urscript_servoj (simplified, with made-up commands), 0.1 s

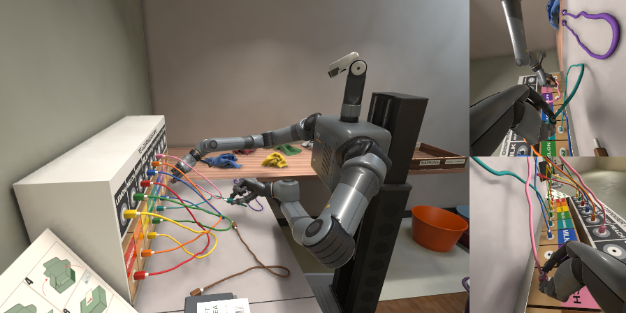R joints 43 49 -37 84 86 -34 -75, 751 -169 73, 71 4 -70, 13 97 19, 3, tips 17 33 123, 25 59 125, 6 45 63, -14 43 57. L joints 45 56 -90 132 -40 -74 43, 473 56 90, 86 27 -44, -43 85 -32, 1, tips 16 -34 123, 25 -59 124, 6 -45 64, -14 -43 56. Torso joints 553. Base. Camera 481 912 567, -1 -94 -33, -100 1 1
right: servoj([0.7477, 0.8618, -0.6529, 1.4659, 1.5045, -0.5868, -1.3017])
right: rq_move(247)
right: set_thumb([0.017, 0.033, 0.123])
right: set_index([0.025, 0.059, 0.125])
right: set_middle([0.006, 0.045, 0.063])
right: set_ring([-0.014, 0.043, 0.057])
left: servoj([0.7831, 0.9772, -1.5721, 2.3104, -0.7034, -1.2847, 0.7572])
left: rq_move(251)
left: set_thumb([0.016, -0.034, 0.123])
left: set_index([0.025, -0.059, 0.124])
left: set_middle([0.006, -0.045, 0.064])
left: set_ring([-0.014, -0.043, 0.056])
set_torso([0.553])
set_base([0.000, 0.000, 0.0000])

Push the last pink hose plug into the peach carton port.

right: servoj([0.7723, 0.8287, -0.6142, 1.3839, 1.6364, -0.6602, -1.4899])
right: rq_move(254)
right: set_thumb([0.019, 0.041, 0.121])
right: set_index([0.023, 0.050, 0.122])
right: set_middle([0.006, 0.045, 0.064])
right: set_ring([-0.013, 0.043, 0.057])
left: rq_move(255)
left: set_thumb([0.020, -0.050, 0.118])
left: set_index([0.023, -0.043, 0.117])
left: set_ring([-0.013, -0.043, 0.056])
set_base([0.000, 0.000, 0.0003])
